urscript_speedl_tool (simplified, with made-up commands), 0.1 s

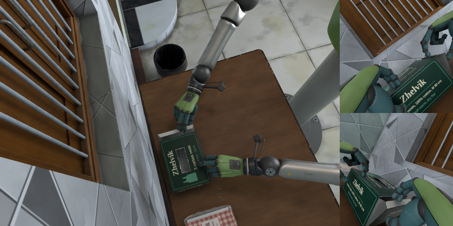R -29 1018 318, -17 73 -67, -45 -66 -60, 40, tips 15 19 125, 24 74 125, 6 75 125, -10 40 66, -21 39 60. L 49 1018 166, -68 74 3, 74 68 -4, 40, tips 15 -19 125, 24 -74 125, 7 -75 126, -10 -40 66, -21 -39 60. Camera 1099, -9 93 35, 100 9 0

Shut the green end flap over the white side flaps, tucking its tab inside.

right: speedl(in_tool([-0.002, -0.002, 0.008, -0.03, 0.07, 0.05]), a=5)
right: rq_move(150)
right: set_thumb([0.000, 0.000, 0.000])
right: set_index([0.000, 0.000, 0.000])
right: set_middle([0.011, 0.002, 0.009])
right: set_ring([0.000, 0.000, 0.000])
right: set_little([0.000, 0.000, 0.000])
left: speedl(in_tool([0.000, 0.000, 0.000, 0.00, 0.00, 0.00]), a=5)
left: rq_move(187)
left: set_thumb([0.000, 0.000, 0.000])
left: set_index([0.000, 0.000, 0.000])
left: set_middle([-0.008, 0.001, -0.011])
left: set_ring([0.000, 0.000, 0.000])
left: set_little([0.000, 0.000, 0.000])
